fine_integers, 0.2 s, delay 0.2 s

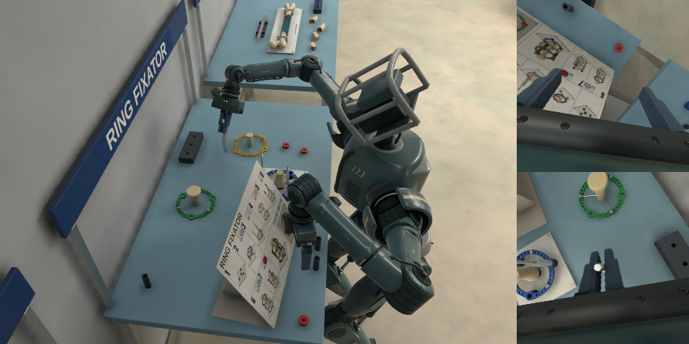R 499 -360 196, 32 47 -82, 84 -55 0, 7. L 334 279 296, 0 0 -100, 0 100 0, 110. Base. Camera 503 971 1245, -7 -72 -69, -99 13 -3
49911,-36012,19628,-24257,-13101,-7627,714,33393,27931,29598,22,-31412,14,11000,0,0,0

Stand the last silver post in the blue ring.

42400,-32538,18934,-18900,-18664,-5850,10,33399,27932,29627,18,-31417,12,11000,-1,-4,-1
